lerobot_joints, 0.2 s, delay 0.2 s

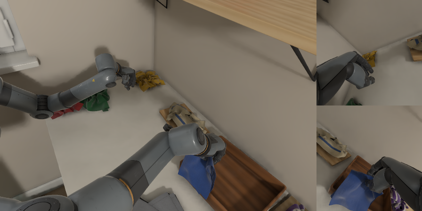R joints 92 62 -102 89 70 -33 51, 738 -195 155, 11 2 -99, 97 22 11, 0, tips 17 42 121, 24 57 124, 6 58 124, -13 53 121. L joints 25 22 -9 102 -9 -93 49, 630 331 124, 11 8 -99, -78 -61 -14, 10, tips 17 -33 124, 25 -60 125, 6 -60 125, -14 -61 121. Torso joints 586. Camera 405 -538 740, 31 70 -64, 92 -38 3
{"right_j1.pos": 92.3, "right_j2.pos": 62.3, "right_j3.pos": -102.5, "right_j4.pos": 89.4, "right_j5.pos": 69.8, "right_j6.pos": -32.8, "right_j7.pos": 51.1, "right_grip.pos": 0, "right_thumb_x.pos": 17.5, "right_thumb_y.pos": 42.4, "right_thumb_z.pos": 121.3, "right_index_x.pos": 24.4, "right_index_y.pos": 57.3, "right_index_z.pos": 123.9, "right_middle_x.pos": 5.6, "right_middle_y.pos": 57.7, "right_middle_z.pos": 123.9, "right_ring_x.pos": -13.1, "right_ring_y.pos": 53.0, "right_ring_z.pos": 121.1, "left_j1.pos": 24.9, "left_j2.pos": 22.0, "left_j3.pos": -8.6, "left_j4.pos": 101.9, "left_j5.pos": -8.5, "left_j6.pos": -93.4, "left_j7.pos": 48.7, "left_grip.pos": 11, "left_thumb_x.pos": 16.9, "left_thumb_y.pos": -33.1, "left_thumb_z.pos": 123.7, "left_index_x.pos": 24.7, "left_index_y.pos": -60.0, "left_index_z.pos": 124.9, "left_middle_x.pos": 5.6, "left_middle_y.pos": -60.2, "left_middle_z.pos": 124.8, "left_ring_x.pos": -13.8, "left_ring_y.pos": -60.7, "left_ring_z.pos": 120.8, "t1.pos": 586.0}

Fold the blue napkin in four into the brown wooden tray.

{"right_j1.pos": 90.7, "right_j2.pos": 58.6, "right_j3.pos": -103.6, "right_j4.pos": 84.1, "right_j5.pos": 66.2, "right_j6.pos": -28.3, "right_j7.pos": 54.0, "right_grip.pos": 0, "right_thumb_x.pos": 18.7, "right_thumb_y.pos": 54.7, "right_thumb_z.pos": 116.2, "right_index_x.pos": 23.4, "right_index_y.pos": 47.3, "right_index_z.pos": 119.9, "right_middle_x.pos": 5.6, "right_middle_y.pos": 53.7, "right_middle_z.pos": 121.7, "right_ring_x.pos": -13.2, "right_ring_y.pos": 53.3, "right_ring_z.pos": 121.1, "left_j1.pos": 24.9, "left_j2.pos": 22.0, "left_j3.pos": -8.5, "left_j4.pos": 102.0, "left_j5.pos": -8.5, "left_j6.pos": -93.5, "left_j7.pos": 48.6, "left_grip.pos": 11, "left_thumb_x.pos": 16.9, "left_thumb_y.pos": -32.8, "left_thumb_z.pos": 123.8, "left_index_x.pos": 24.6, "left_index_y.pos": -60.6, "left_index_z.pos": 124.9, "left_middle_x.pos": 5.6, "left_middle_y.pos": -60.3, "left_middle_z.pos": 125.0, "left_ring_x.pos": -14.0, "left_ring_y.pos": -60.7, "left_ring_z.pos": 120.8, "t1.pos": 585.4}
